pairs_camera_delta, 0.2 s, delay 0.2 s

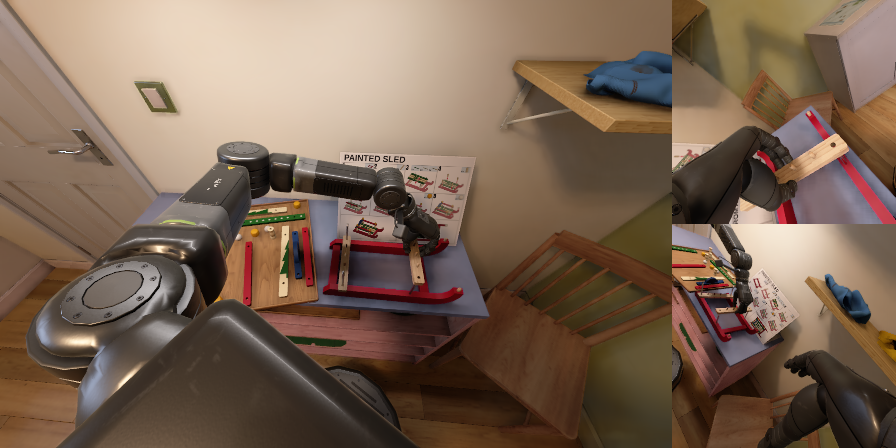R 600 91 240, 0 66 76, -35 -71 61, 96, tips 15 -12 123, 21 106 124, 4 106 125, -13 107 122, -28 104 102. L 218 72 614, 0 68 74, -100 -6 5, 21, tips 15 -28 124, 24 -63 126, 6 -64 125, -11 -42 56, -22 -42 51. Base. Head 34 49. Camera 653, 0 -66 -75

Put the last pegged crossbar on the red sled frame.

R: position x=+0 y=+0 z=+0 | L: position x=+0 y=+4 z=+5 grip=-15 thumb thumb_x=+2 thumb_y=-16 thumb_z=-5 index index_x=-1 index_y=+9 index_z=-2 middle middle_x=+0 middle_y=+6 middle_z=-2 ring ring_x=+0 ring_y=+0 ring_z=+0 little little_x=+1 little_y=+1 little_z=+1 | base forward=+0 left=+0 turn_left=+0.0 | head pan=-0.1 tilt=+0.0
